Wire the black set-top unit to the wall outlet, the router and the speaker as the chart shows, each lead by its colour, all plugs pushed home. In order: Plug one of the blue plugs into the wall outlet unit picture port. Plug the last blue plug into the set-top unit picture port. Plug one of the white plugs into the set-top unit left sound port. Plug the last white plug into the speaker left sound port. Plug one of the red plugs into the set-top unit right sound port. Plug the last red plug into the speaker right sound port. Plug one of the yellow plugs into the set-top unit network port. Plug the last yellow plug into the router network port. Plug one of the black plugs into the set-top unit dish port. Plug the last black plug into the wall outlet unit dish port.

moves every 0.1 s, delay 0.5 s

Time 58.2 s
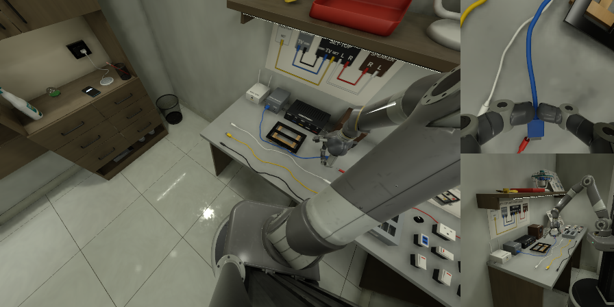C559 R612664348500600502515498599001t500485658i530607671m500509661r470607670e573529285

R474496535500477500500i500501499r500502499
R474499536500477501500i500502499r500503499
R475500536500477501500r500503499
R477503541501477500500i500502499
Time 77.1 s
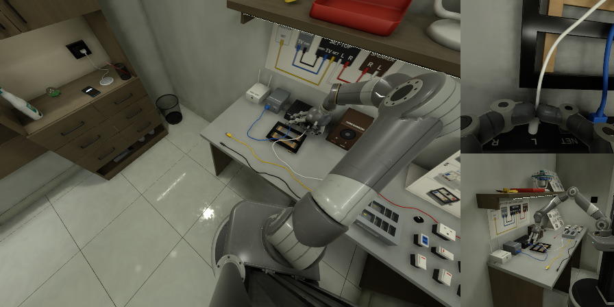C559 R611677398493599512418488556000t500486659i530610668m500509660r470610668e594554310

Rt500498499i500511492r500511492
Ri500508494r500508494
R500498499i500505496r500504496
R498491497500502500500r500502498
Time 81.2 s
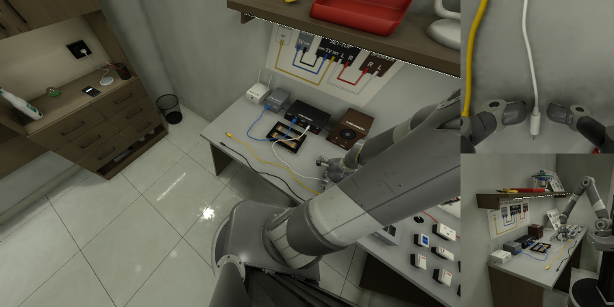C559 R617684322501600503540496592021t500477657i530624657m500521660r470625657e579531283

Rt500503500m500495500
Rt500503500m500495500
Rt500504500m500495500
Rt500504500m500495500
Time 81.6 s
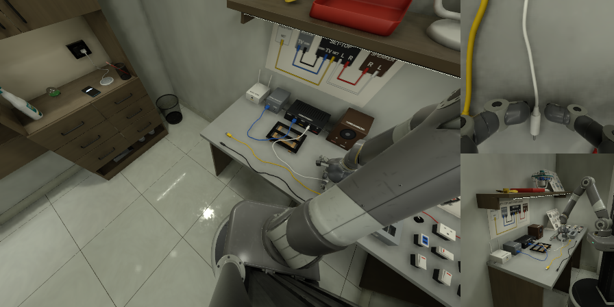C559 R617684322501600503540496592012t500481658i530624657m500516660r470625657e579531283

Rt500505500m500496500
Rt500500499m500498499
Rt500501498i500495504m500496497r500495504
Ri500493506r500493506
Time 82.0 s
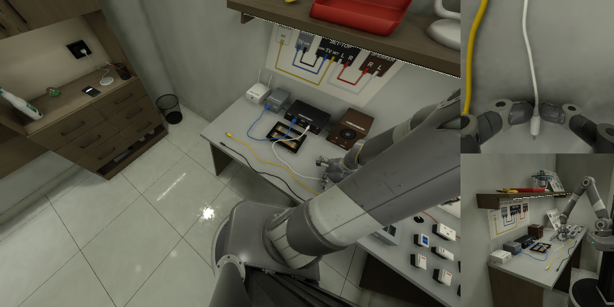C559 R617684322501600503540496592003t500485659i530624657m500510660r470625657e579531283

Rt500504498i500492506m500495497r500493506
Ri500492506r500492506
Rt500502499i500492506m500496499r500492506
Ri500492505m500497499r500493505
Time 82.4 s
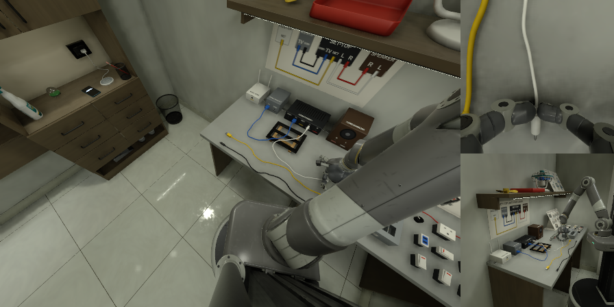C559 R617684322501600503540496592001t500485658i530623658m500509660r470624658e579531283

Ri500495503r500495503
Ri500498501r500498501
R500497500
R500493500m500496498r500498501
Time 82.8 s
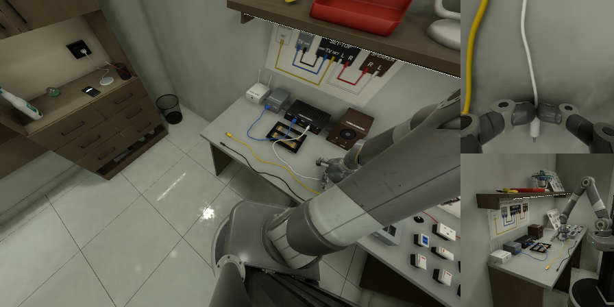C559 R617684322501600503540496592000t500486658i530612667m500508660r470613666e579531283

R500490500m500497498
R500488500r500499500
R500482500r500501500
R500477500i500501500r500502499
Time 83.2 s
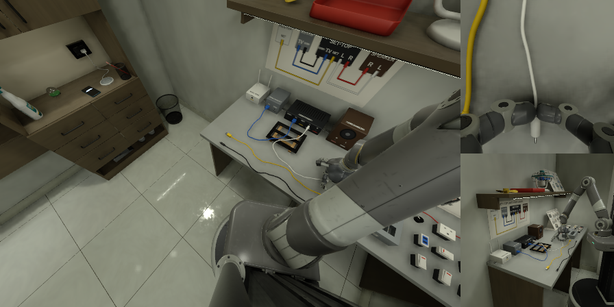C559 R617683322501600504540496592000t500486658i530610668m500508660r470610668e579530283

R500476500
R500479500
R500488500
Ri500500499r500499500
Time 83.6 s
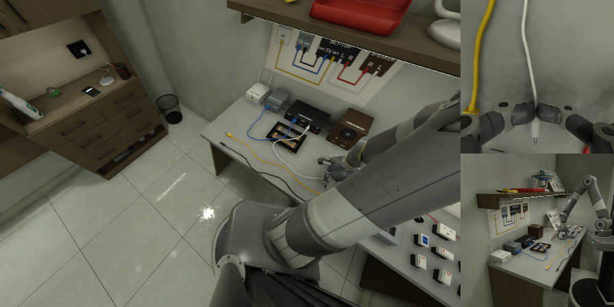C559 R617677322501600504540496592000t500486658i530609668m500508660r470609668e574528279

Ri500501499
Ri500500499r500501500
R500499500r500501500
R501495501499496500500
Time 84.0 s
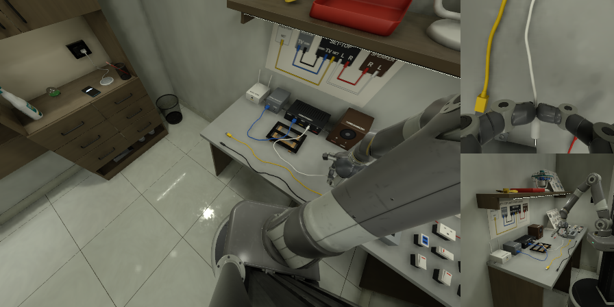C559 R617669322501600504540496592000t500486658i530611668m500508660r470610668e569525276

R503490502499492500500
R505485504499488500500
R506480505499484500500
R507477506499481500500i500500501m500496498
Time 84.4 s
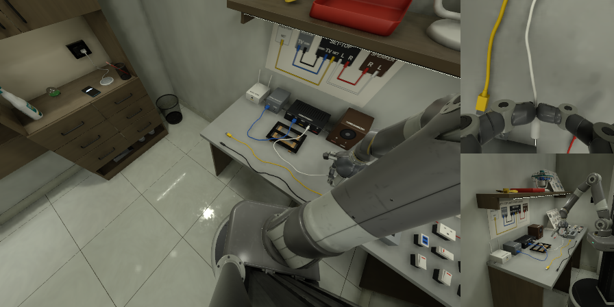C559 R617668322501600503539497592000t500486658i530610668m500508660r470611668e569525276

R507477507498478501500i500498502r500498501
R508481509498477501500t500502499i500496503m500495497r500496502
R509484511499478500500i500494503r500495503
R510489511499478500500i500494503r500495503
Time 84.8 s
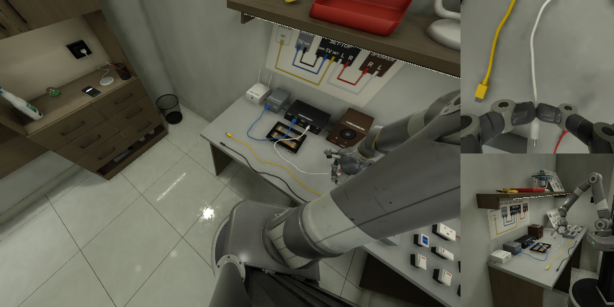C559 R619661324501600502519498598000t500486658i530610667m500508660r470610668e566524274

R510493511499477500500i500495503r500495503
R510498513500478500500i500497502r500496502e513504503
R510500514500478500500
R511502513500478500500
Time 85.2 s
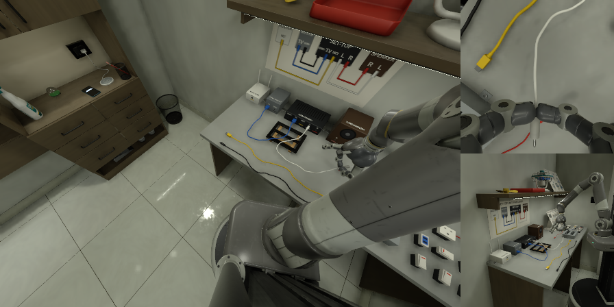C559 R622653328500600500488500599000t500486658i530607670m500508660r470607670e566524273

R511504515501478499500i500498501r500499501
R516511521501479499500
R522518528502481499500
R525527532503488498500
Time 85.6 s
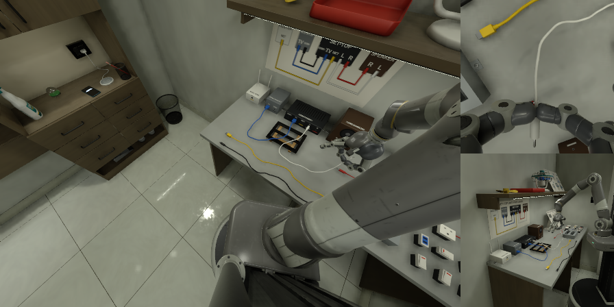C559 R627652333500600499454500589000t500486658i530602673m500508660r470601673e571526275

R525531532504495497500
R521530528504499498500
R517527521503500498500
R512524515
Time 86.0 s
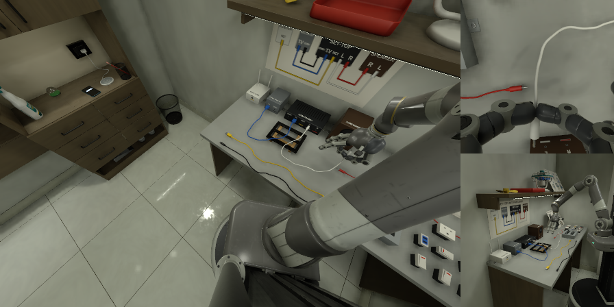C559 R634657343500600501428500570000t500486658i530600674m500508660r470601674e582531280

R508522512502500499500
R507521509
R507519506
R503512504
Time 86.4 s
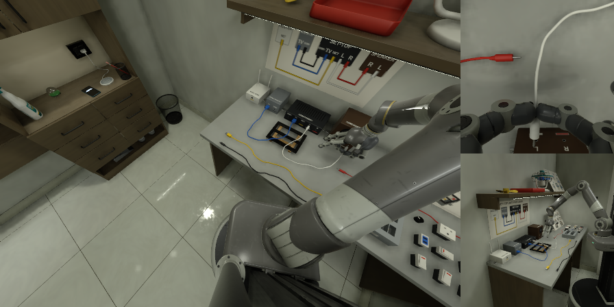C559 R644671355503600505425499566000t500486658i530600674m500508660r470600674e594541289

Rt500502500i500502499m500496498r500501499
R500499500t500501500i500505497m500497498r500505497
Ri500507496r500507496
Ri500507496r500507496
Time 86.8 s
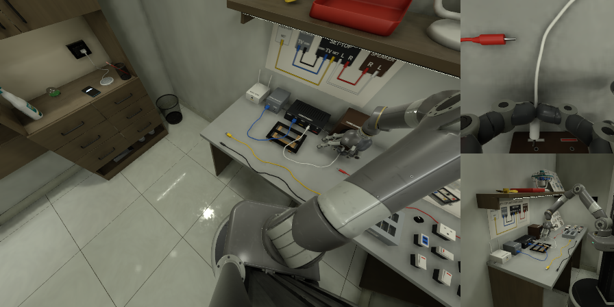C559 R647680359503600506425498566000t500486658i530600674m500508660r470600674e599547294

R501499502499499500500
R502499505498498501500
R503499506498498502500i500502499r500502499
R504499506498498502500
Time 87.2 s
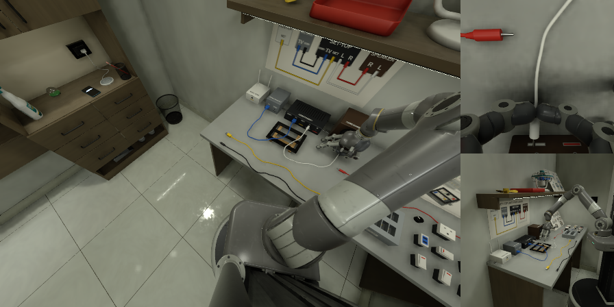C559 R648680359503600506425498566000t500486658i530604671m500508660r470605671e600548294

R503499505498499501500
R503500504
R503499503
R503498502
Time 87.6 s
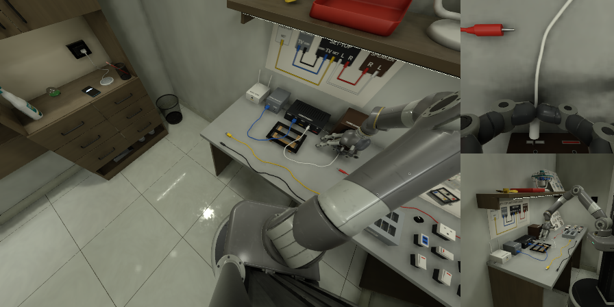C559 R649680361501600504423498564000t500486658i530610668m500508660r470610669e601549296

R501496502
R501494502
R501493502
R502493502t500502499i500499500m500495497r500499500
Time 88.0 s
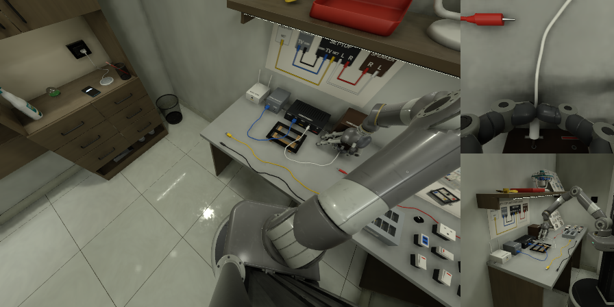C559 R650679363500600502423499564000t500486658i530610668m500508660r470610668e602551298

Ri500497501r500498501
R501497501i500496502m500494497r500496502
Ri500495503m500494496r500495503
Ri500495503r500494503
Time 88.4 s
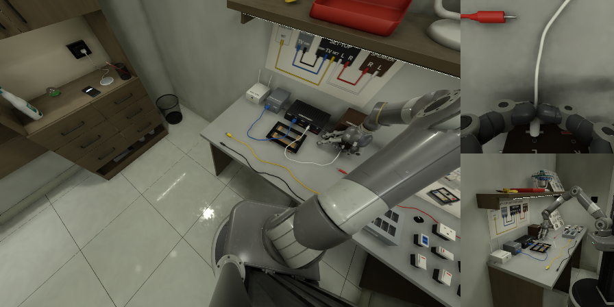C559 R650677363500600502423499564000t500486658i530610668m500509660r470610668e601551298

Ri500495503r500495503
hold
R502499502501499500500
R503499503502498499500
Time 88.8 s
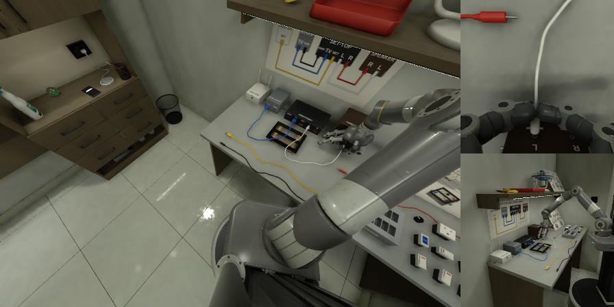C559 R650677363500600502423499564000t500486658i530605671m500509660r470605671e601551297

R503499504502498498500
R503499504502498498500t500504498i500499501m500495497r500499500
R503498504502498498500
R504498504502498498500
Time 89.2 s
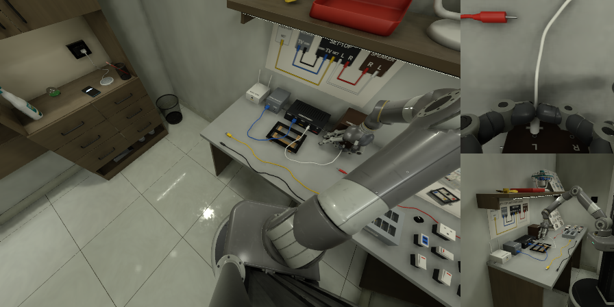C559 R650677364500600503422498563000t500486658i530601673m500509660r470601673e601551297

R504498505503498498500
R504497507503498498500
R505497507503498498500
R505497508503498498500
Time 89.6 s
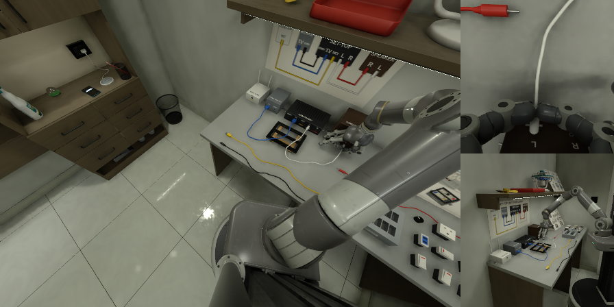C559 R651677364502600505421499561000t500486658i530601674m500509660r470600673e601550297

R505497507502498498500
R505497507502497498500
hold
hold
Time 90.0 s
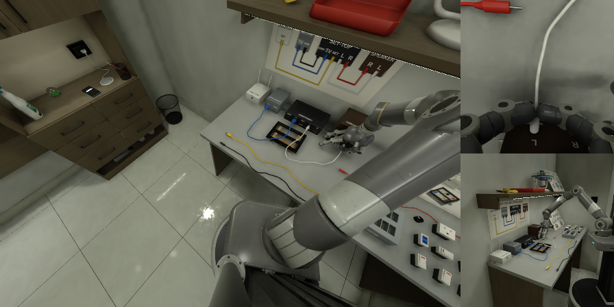C559 R652677365504600509419498559000t500486658i530600674m500509660r470600673e601549295

R503498503
R500499500
R499499499t500501498i500506496m500498498r500506497
Rt500497499i500516490m500505499r500517490
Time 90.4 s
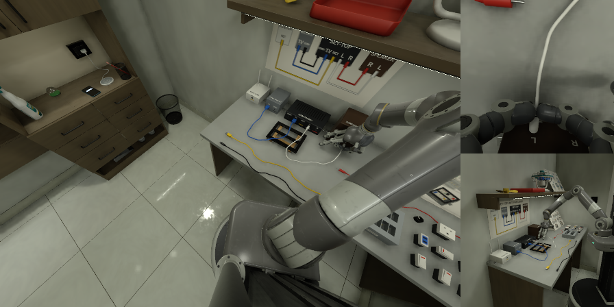C559 R652677366505599510418498557000t500486658i530600674m500509660r470600673e602549295

Rt500494500i500520486m500509500r500517489
Rt500494500i500516489m500509500r500516489
Ri500510492r500511491
hold
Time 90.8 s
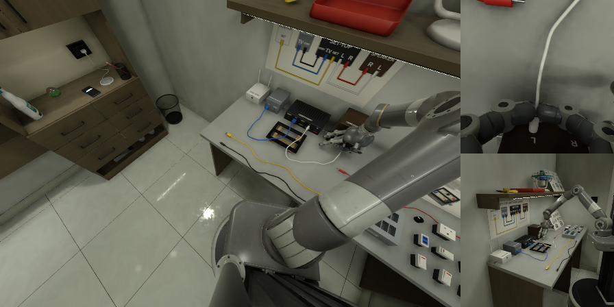C559 R652677365506599511418499557000t500485658i530603672m500509660r470604672e601549294

hold
R500499499i500501499
R499492498500498500500
R497484496500495500500t500497500m500503500
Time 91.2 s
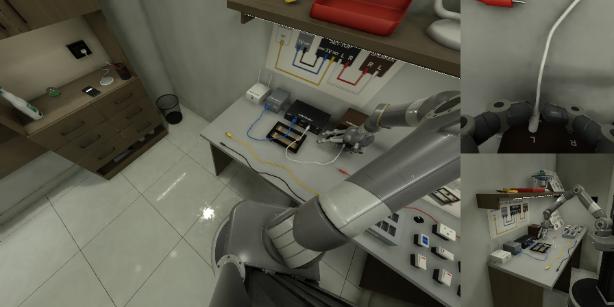C559 R652677365506599511418499557014t500480658i530622659m500518660r470622659e601548294

R494481492499489501500
R491483489499483501500
R491484485498478501500
R491484482497475502500
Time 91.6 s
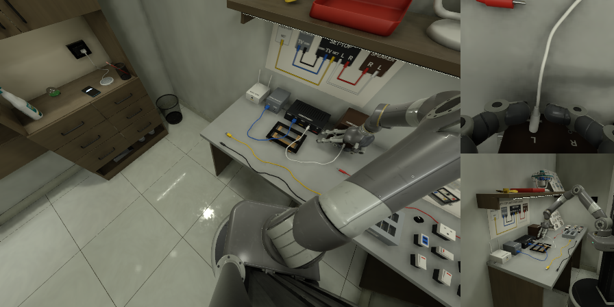C559 R651675364506599511417499556016t500479658i530624657m500518660r470625657e600548293

R495490479497474502500
R499498475497473501500
R502503472497473501500
R504504471497474501500
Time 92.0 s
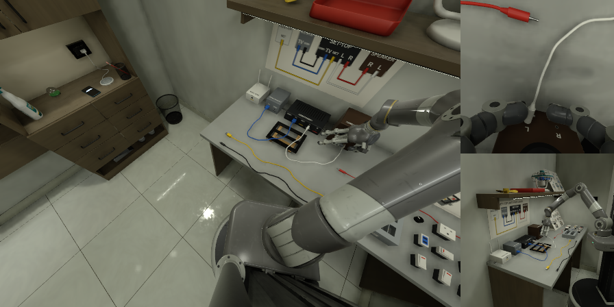C559 R648667360502599510406499534021t500477658i530624657m500521660r470625656e598543287

R504506471497474500500
R505506472497475500500
R504505475497477500500
R503505478498480499500e508503481
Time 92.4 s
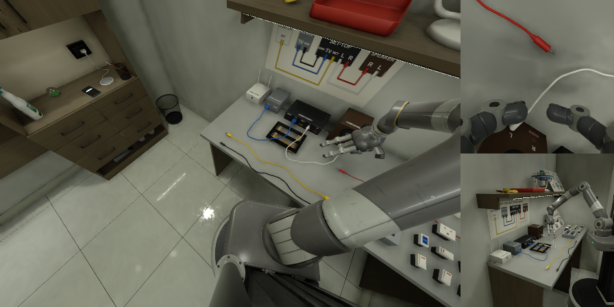C559 R647665349498600506400498492021t500477658i530624657m500521660r470625656e599541279

R502503483498485499500e514507474
R502502487498490500500e517510474
R501501494499495500500e511507484
hold
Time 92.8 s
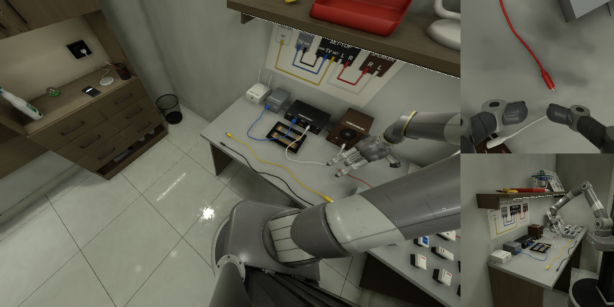C559 R649668335497600500412497452021t500477658i530624657m500521660r470625656e601541273

hold
hold
R500508500500501500500
R499517501500503500500
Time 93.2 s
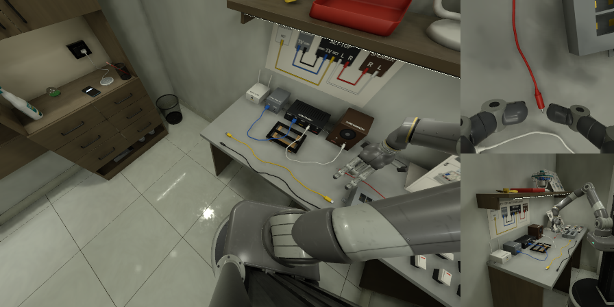C559 R649669331498600498420497441021t500477658i530624657m500521660r470625656e607544263

R498522502500504501500
R498523501500504500500
R499520500
R499517500
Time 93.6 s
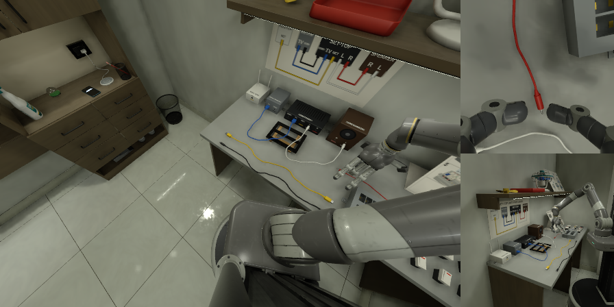C559 R649670331498600498419497441021t500477658i530624657m500521660r470625656e608545264

R500513500
R500508501
R499504500
hold
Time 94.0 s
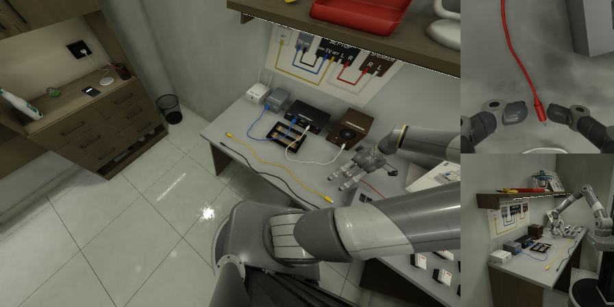C559 R649680331497600498416496445021t500477658i530624657m500521660r470625656e611549266

hold
Rt500506500m500496500
hold
Rt500506500m500495500
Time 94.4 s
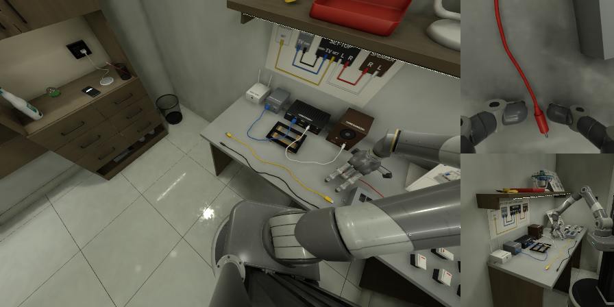C559 R648684331497600498416497445021t500477658i530624657m500521660r470625656e613551267

Rt500504500m500495500
Rt500503500m500495500
Rt500503500m500495500
Rt500504499m500495500
Rm500495500
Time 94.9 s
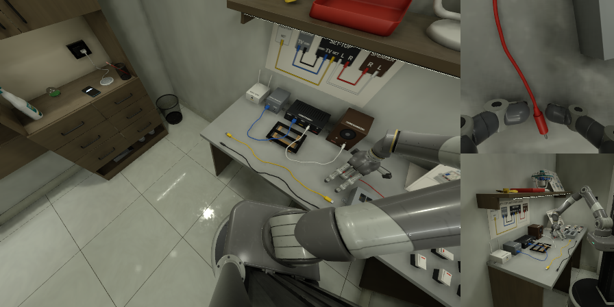C559 R648684331497600498416497445014t500481658i530624657m500518660r470625656e613551267

Rt500504500m500495500
Rt500499500m500499500
Rt500502499i500497503m500496498r500496503
Rt500503498i500493506m500495497r500493506
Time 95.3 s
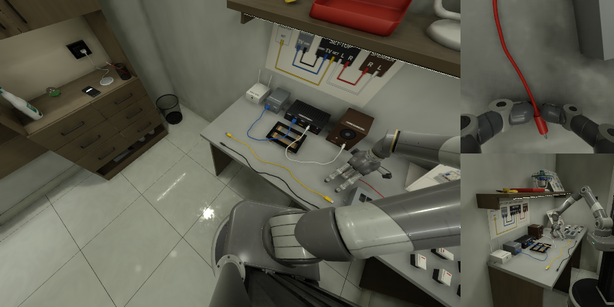C559 R649684331497600498416497445003t500485658i530624657m500512660r470625656e613551267

Ri500493506r500493506
Ri500492506r500492506
Ri500492506r500492506
Ri500492506r500492506
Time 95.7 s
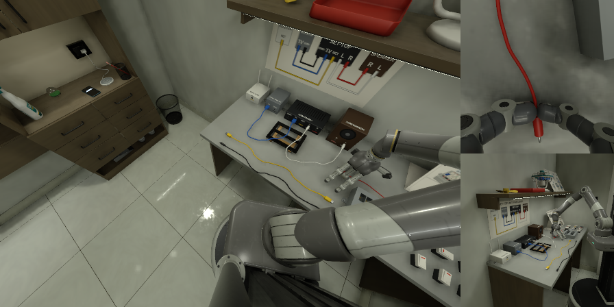C559 R649684331497600498416497445000t500486658i530624657m500509661r470625657e613551267

Ri500492505m500495497r500492505
R500499500i500495503r500492505
R501496500i500495503r500492505
R501493500i500494503r500492505
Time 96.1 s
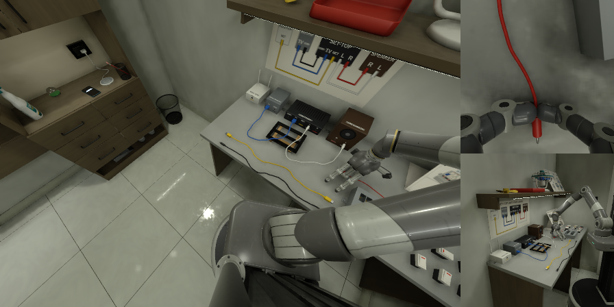C559 R649684331497600498416497445000t500487658i530616664m500509660r470615664e613551267

R500490500
R499488500i500495503
R499482501
R500476500
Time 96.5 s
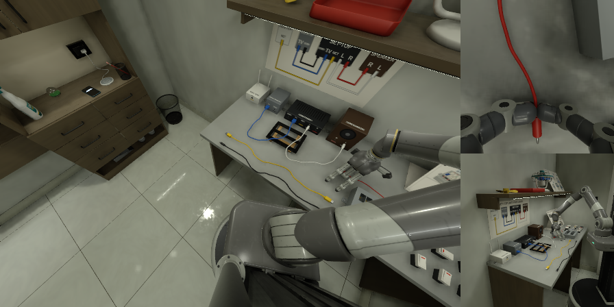C559 R649683331497600498416496445000t500487658i530608670m500509660r470607670e613551267

R500476499
R500480500500500501500
R500489501
R500496500
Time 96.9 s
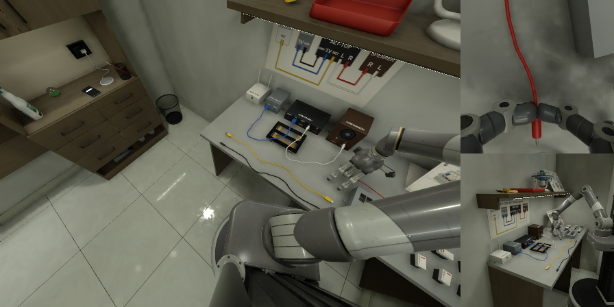C559 R648677331498600498416497445000t500487658i530602673m500509660r470601674e610547266

hold
R500500500
R499500502
R492497508
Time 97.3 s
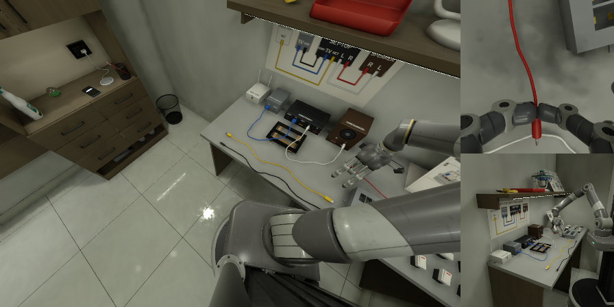C559 R649669331497600498416497445000t500487658i530601674m500509660r470601674e606544264

R483494516500499499500
R474490525501498499500
R467487532501498499500
R461486537e487493516
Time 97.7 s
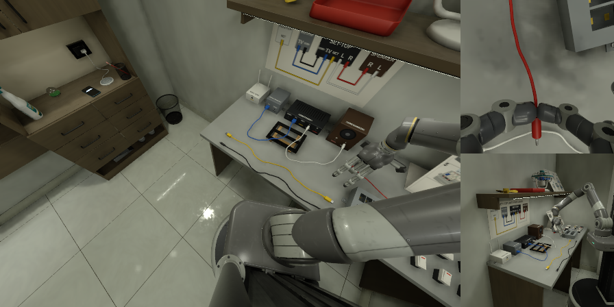C559 R648669332497600498416496445000t500487658i530601674m500509660r470601674e606544264

R456487541501500499500e488494519
R454489542501502499500e487495522
R453492541500504499500e488497525
R452495541500507500500
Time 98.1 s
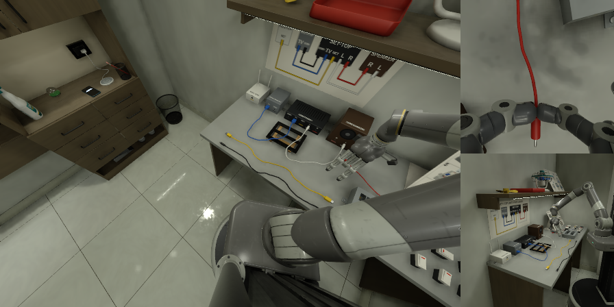C559 R638665342498600499418498444000t500487658i530601674m500508660r470601674e602541269

R452498540501509500500
R452501539501511500500
R451502539501512500500
R451503538500514500500
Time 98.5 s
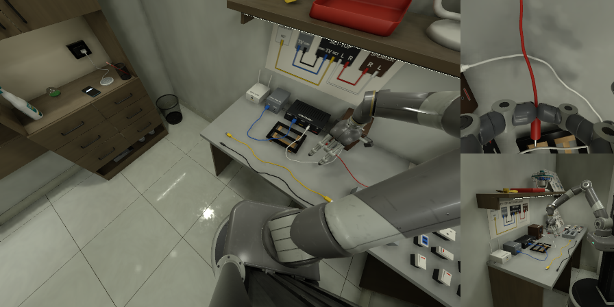C559 R615660362500600499415500447000t500487658i530601674m500508660r470601674e596539279

R450503537500516500500
R449505536501519500500
R448505536501521500500
R450505533501523500500e482513531
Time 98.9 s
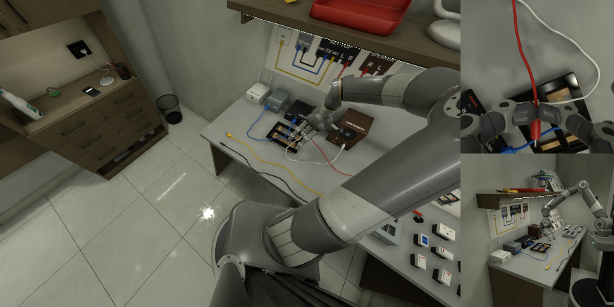C559 R596660378500600500408500461000t500487658i530601674m500508660r470601674e591541293

R452506530501524500500
R456506527501524501500
R461505525501524501500
R477505517501524500500
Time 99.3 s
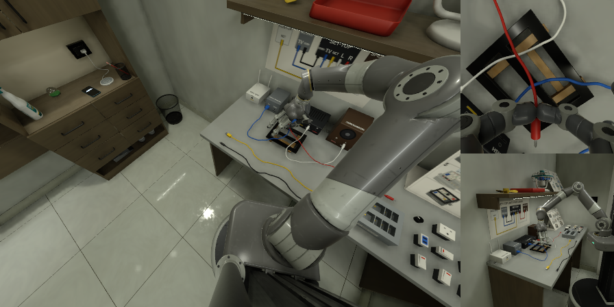C559 R571662396501600499400500494000t500487658i530601674m500508660r470601674e583545309

R496504508501524500500
R524503496501521501500
R546503485500518501500
R558502478500515500500
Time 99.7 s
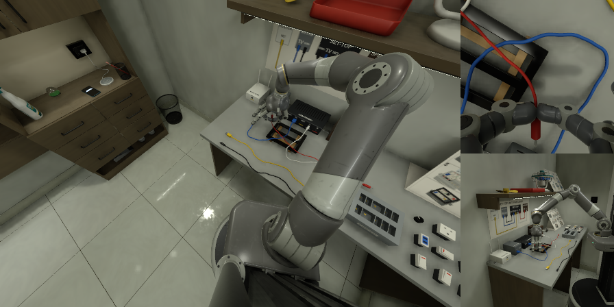C559 R554665407500600500404500527000t500487658i530601674m500508660r470601674e574551321

R558501476500511500500
R558501475501508501500
R558501473501506503500e528495475
R558501471501502505500e531498473
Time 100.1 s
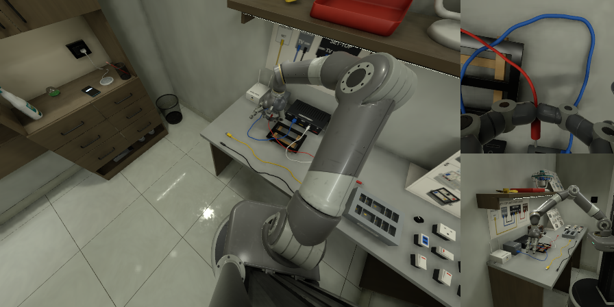C559 R562666406500600500418500557000t500487658i530601674m500508660r470601674e574550320

R555502471501498506500e530501473
R548504474501497506500e528505476
R541506480502497505500e526508482
R531513490501497503500
